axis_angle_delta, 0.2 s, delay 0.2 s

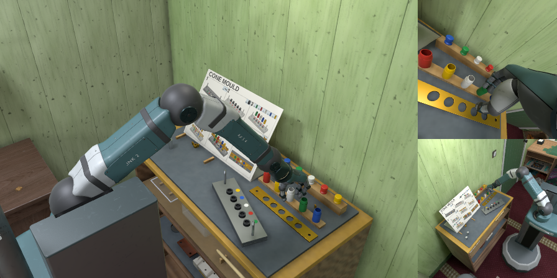R -75 -633 957, 1 0 -100, -24 -97 0, 37, tips 15 20 124, 23 72 125, 6 73 125. Base. Camera -685 149 1918, 64 -47 -60, -60 -80 -1

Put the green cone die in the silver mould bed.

position: -2.2 -4.2 -0.5; rotation: -0.16 0.44 -0.89 0.4; gripper: 3.7; thumb: 0.0 -0.1 0.0; index: 0.0 0.0 0.0; middle: 0.0 0.0 0.0
base: 0.0 0.0 0.0
